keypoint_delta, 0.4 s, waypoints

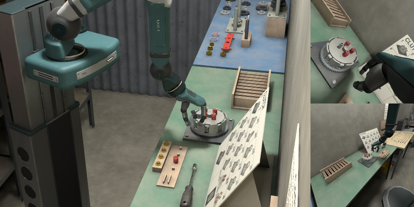R 119 945 1490, 0 100 -8, 100 0 -3, 14, tips 15 26 124, 15 67 125, 7 43 74. Base. Camera 1041, -1 50 86, 100 2 0

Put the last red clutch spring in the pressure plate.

R436546386495500510491500490t500500500i500500501m500500500 B500500500
